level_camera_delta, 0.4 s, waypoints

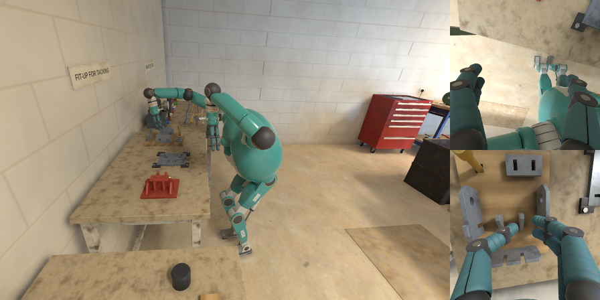R -427 507 1396, 28 95 -12, 11 -15 -98, 21, tips 0 -19 145, 12 19 147, -12 19 147. L -45 395 922, 0 100 0, -31 0 95, 126, tips 0 75 145, 12 -74 147, -12 -74 147. Base. Camera 619, 2 43 90, 100 -5 0

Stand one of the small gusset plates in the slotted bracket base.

R501569500500500500498t500501500i500499500m500499500 L500500500 B500500500
